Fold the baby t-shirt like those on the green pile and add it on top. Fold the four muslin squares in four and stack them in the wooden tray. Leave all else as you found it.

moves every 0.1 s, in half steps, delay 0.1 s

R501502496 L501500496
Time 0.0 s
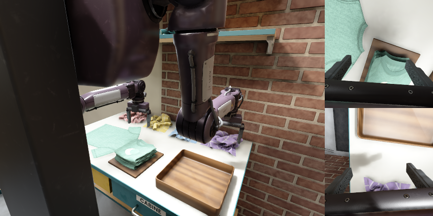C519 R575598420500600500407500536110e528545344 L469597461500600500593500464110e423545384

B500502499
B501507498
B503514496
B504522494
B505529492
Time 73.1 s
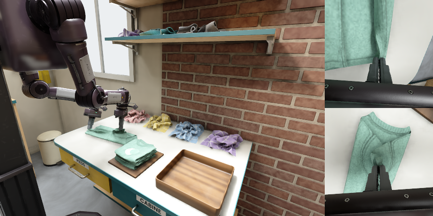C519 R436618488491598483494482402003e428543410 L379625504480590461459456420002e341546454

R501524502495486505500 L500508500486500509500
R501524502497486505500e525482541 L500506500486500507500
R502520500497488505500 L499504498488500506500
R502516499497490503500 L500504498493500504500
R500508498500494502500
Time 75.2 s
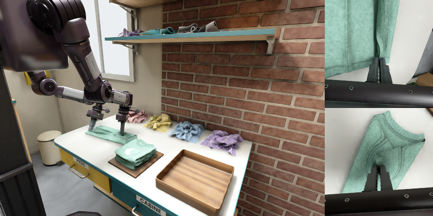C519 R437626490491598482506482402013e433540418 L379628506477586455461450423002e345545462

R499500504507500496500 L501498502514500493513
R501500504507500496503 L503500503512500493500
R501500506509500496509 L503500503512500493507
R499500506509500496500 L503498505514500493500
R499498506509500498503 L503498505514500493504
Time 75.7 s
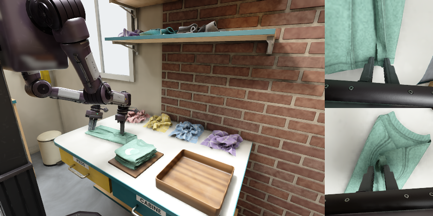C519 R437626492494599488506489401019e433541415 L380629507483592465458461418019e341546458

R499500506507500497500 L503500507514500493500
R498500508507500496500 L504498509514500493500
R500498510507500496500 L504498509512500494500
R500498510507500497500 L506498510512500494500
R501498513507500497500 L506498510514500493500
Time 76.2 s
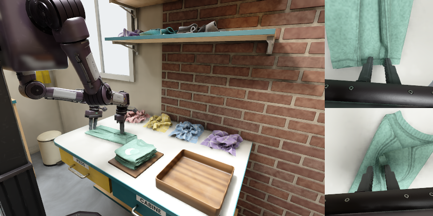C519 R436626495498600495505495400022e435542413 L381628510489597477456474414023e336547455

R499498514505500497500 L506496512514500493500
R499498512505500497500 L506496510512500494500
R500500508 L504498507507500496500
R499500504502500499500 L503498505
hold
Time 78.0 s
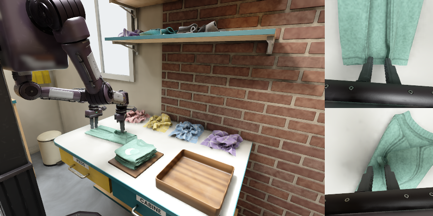C519 R436624498500600499505500400022e435541414 L383626513495599489455488412023e330547451

R498434501 L510434494516500491500
R500426492500500500512 L510422492514500493511
R505426481 L507418487
R508434475 L506426485
R508448473 L504442484
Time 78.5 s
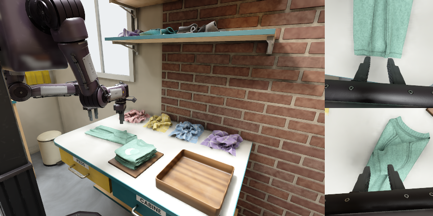C519 R437608497500600501505501400034e431543409 L385609511501600500454500411034e326546444

R507466479 L503460488
R502484490
R499496498 L499496498500500500503
L498500500
hold
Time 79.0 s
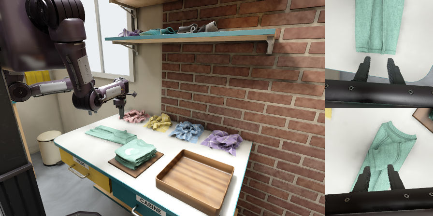C519 R438600494500600500505500400034e427544406 L386600509500600500454500411034e328546441

hold
hold
hold
B500499502
B499496509
B498492519
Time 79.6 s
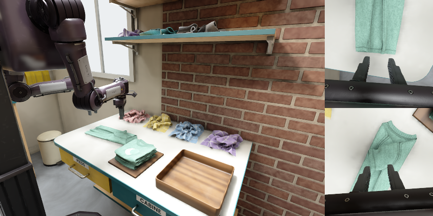C519 R437600494500600500506500400034e428544406 L385600509500600500455500411037e328546440

B498487529
B497483538
B497479547
B496476554
B496473561
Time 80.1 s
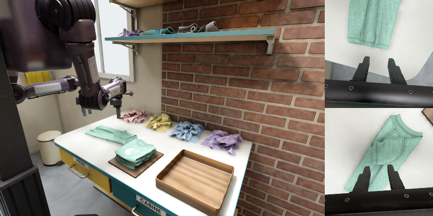C519 R431600496500600500520500402034e432544408 L377600504500600500468500405037e330546430

B496471567
B496469571
B496467574
B496465577
B495465579
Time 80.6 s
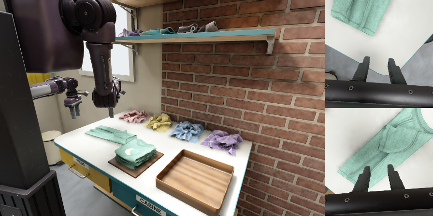C519 R418600499500600500545500411034e442544414 L363600492501600500494500400037e338546409

B495466578
B496467576
B496467573
B496469569
B496472564
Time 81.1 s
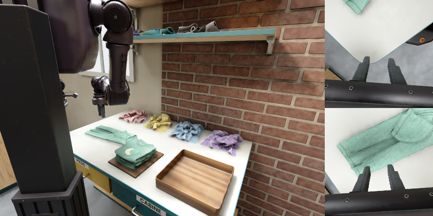C519 R402600498500600500571500430034e453544426 L353600474500600500526500404037e357546385

B496475558
B497478551
B497481542
B497485534
B498489524
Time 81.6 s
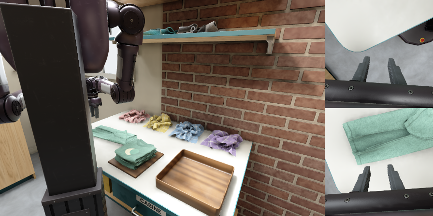C519 R394600495500600500582500443034e456544433 L349600463500600500543500410037e368546376

B499494515
hold
hold
hold
hold
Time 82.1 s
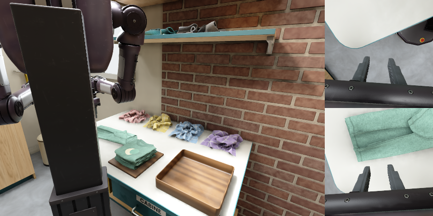C519 R392600494500600500584500446034e457544435 L349600460500600500546500411037e371546374

hold
hold
R502504499 L502504499
R500518498e499518504 L500518498e499518504
R500534498e497536503 L500534498e499536504
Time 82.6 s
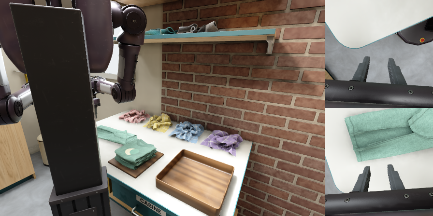C519 R392601494500600500584500446034e457544435 L349601460500600500546500411037e371546374

R502544499e499542504 L502544500e497544503
R502544500e501540504 L502546500e495542503
R502540500e499540504 L500540498e499540504
R500528498e494538499 L500526498e505540505
Re494524499 L502510499e503524505
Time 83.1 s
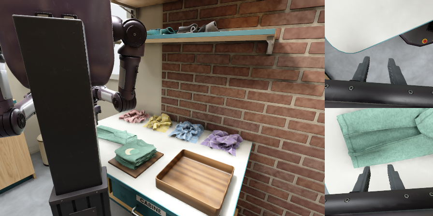C519 R392613494500600500584500446034e457555435 L348613460500600500546500411037e371557374

hold
hold
R502502499
hold
R502500500 L502500500
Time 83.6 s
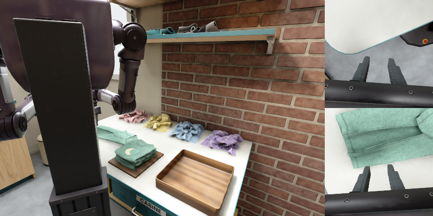C519 R392614494500600500584500446034e456558434 L349614460500600500546500411037e371560374

R502502509 L511502513502494499500
R502504519500498502500 L525506526505486495497
R501506531498496501500 L536508541508480494500
R500510537498496501500 L543508553508476492500
R499510541498496501500 L546510558510476490500
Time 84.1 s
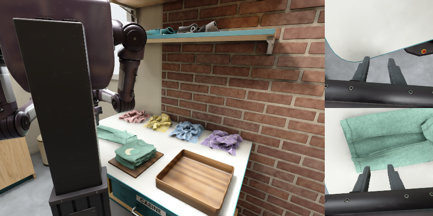C519 R392615499499600499585500448034e455557438 L354615468504600504556501417037e371560377

R501510541498496501497 L549510556510474490497
R501508541498496501500 L547510556510474492500
R501510539498496501500 L545510555510474492500
R501510541500496502500 L545508555510474490500
R501510541500496502500 L547508556510474490497
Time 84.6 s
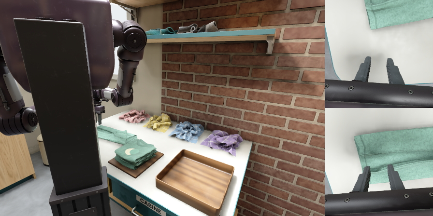C519 R391619511498600496587500451031e451553448 L367619484510598515575502434031e372560385

R501508541498496501500 L547510556510476490500
R499508539498498501497 L543508555510476492500
R499506531500498502500 L537506545510480494500
R501504523500498502500 L526504531508484494500e499496522
L515502514
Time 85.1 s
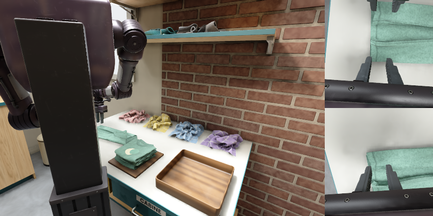C519 R391621522497600494589500454028e448547459 L378621499513596526588501452028e374559393

R500498500
L500498498500500500500
L499498498
hold
hold
hold
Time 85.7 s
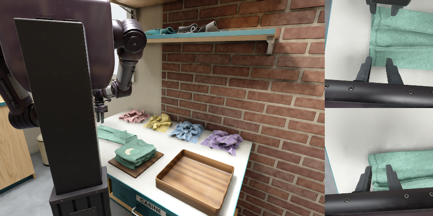C519 R391622523497600494589500454028e448545461 L379622500514595527589500454028e374559395

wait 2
R501508496 L499508498
R500516498 L499518498
R500524498 L498526500
R499530498 L500530500
R499528496500498498500 L500526498
